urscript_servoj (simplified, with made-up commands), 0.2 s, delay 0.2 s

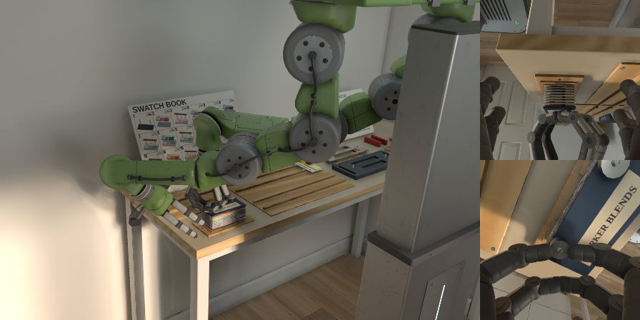R joints -50 30 17 46 147 112 -20, 421 230 52, -4 6 -100, -84 -54 0, 13, tips 19 -14 130, 18 15 130, -18 5 130, -18 -5 130. L joints 42 -6 57 32 158 145 -93, 410 311 59, 2 -71 -70, 100 4 0, 126, tips 19 72 147, 18 -72 147, -18 -71 147, -18 71 147. Torso joints 773. Base. Camera -591 863 711, 74 -55 -39, -58 -82 4
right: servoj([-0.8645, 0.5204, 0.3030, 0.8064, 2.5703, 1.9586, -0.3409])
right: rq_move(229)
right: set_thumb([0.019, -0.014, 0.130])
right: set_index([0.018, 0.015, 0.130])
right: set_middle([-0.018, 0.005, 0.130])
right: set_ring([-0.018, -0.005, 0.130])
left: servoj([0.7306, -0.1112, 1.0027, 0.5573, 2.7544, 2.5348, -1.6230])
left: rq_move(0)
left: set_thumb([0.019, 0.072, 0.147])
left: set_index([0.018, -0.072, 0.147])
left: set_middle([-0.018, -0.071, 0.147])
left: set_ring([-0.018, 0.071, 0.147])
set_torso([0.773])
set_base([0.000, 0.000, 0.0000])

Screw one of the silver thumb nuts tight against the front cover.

right: servoj([-0.8640, 0.5338, 0.2717, 0.8268, 2.5701, 1.9362, -0.0033])
right: rq_move(255)
right: set_thumb([0.019, 0.002, 0.120])
right: set_index([0.018, -0.008, 0.116])
right: set_middle([-0.018, -0.017, 0.113])
right: set_ring([-0.018, 0.018, 0.113])
left: servoj([0.7302, -0.1121, 1.0034, 0.5580, 2.7543, 2.5350, -1.6226])
set_base([0.000, 0.000, -0.0001])
